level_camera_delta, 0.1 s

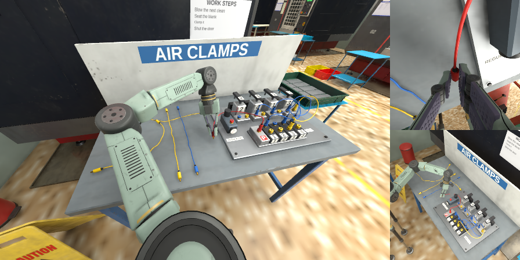R 85 435 442, 18 91 -37, 96 -24 -14, 13. Base. Head -4 44. Camera 492, 0 69 72, 100 0 0

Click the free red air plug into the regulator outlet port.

R501462505523502506488 B500500500
